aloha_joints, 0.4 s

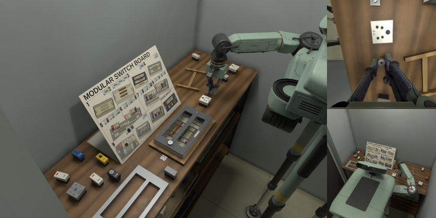R joints 91 105 -78 130 -70 90 -50, 549 -139 844, 0 0 -100, 100 0 0, 17. Torso joints 561. Base. Camera 235 741 1566, 41 -60 -69, -82 -57 1
[1.591, 1.836, -1.353, 2.266, -1.227, 1.565, -0.872, 0.14, 0.561, 0.000, 0.000, 0.000]

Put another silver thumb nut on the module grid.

[1.531, 1.852, -1.214, 2.248, -1.126, 1.662, -1.085, 0.07, 0.561, 0.000, 0.000, 0.000]
